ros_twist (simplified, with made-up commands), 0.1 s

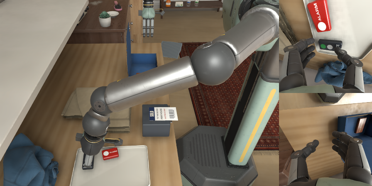R 498 -288 146, -2 26 -97, -9 96 26, 36, tips 0 -28 145, 23 27 147, 0 26 147, -23 26 147. L 632 517 46, 29 -20 -94, -4 97 -23, 54, tips 0 34 144, 23 -37 147, 0 -38 147, -23 -37 147. Base. Camera 387 973 721, 10 -76 -64, -99 -12 -1

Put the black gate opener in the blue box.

right_twist: {linear: {x: 0.000, y: 0.000, z: 0.000}, angular: {x: 0.00, y: 0.00, z: 0.00}}
right_gripper: {position: 0.037}
right_thumb: {thumb_x: 0.000, thumb_y: 0.000, thumb_z: 0.000}
right_index: {index_x: 0.000, index_y: 0.000, index_z: 0.000}
right_middle: {middle_x: 0.000, middle_y: 0.000, middle_z: 0.000}
right_ring: {ring_x: 0.000, ring_y: 0.000, ring_z: 0.000}
left_twist: {linear: {x: -0.039, y: 0.055, z: -0.003}, angular: {x: 0.00, y: 0.00, z: 0.00}}
left_gripper: {position: 0.060}
left_thumb: {thumb_x: 0.000, thumb_y: 0.000, thumb_z: 0.000}
left_index: {index_x: 0.000, index_y: 0.000, index_z: 0.000}
left_middle: {middle_x: 0.000, middle_y: 0.000, middle_z: 0.000}
left_ring: {ring_x: 0.000, ring_y: 0.000, ring_z: 0.000}
cmd_vel: {linear: {x: 0.000, y: 0.000}, angular: {z: 0.00}}
